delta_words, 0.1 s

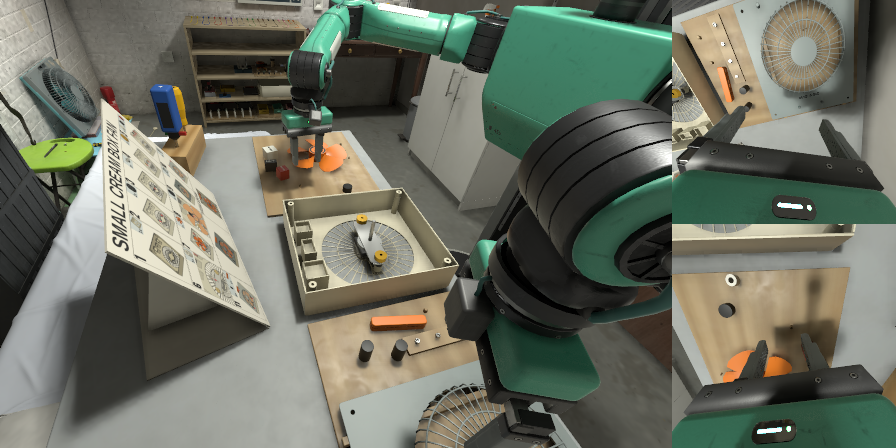R -43 403 698, 0 100 -1, -91 0 -42, 50. L 148 286 123, 1 100 -1, -14 -1 -99, 110. Base. Camera 1302, 5 66 75, 100 -8 0

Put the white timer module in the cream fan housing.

R left 37 away 43 cw 22 L right 0 tipaway 0 B500500500
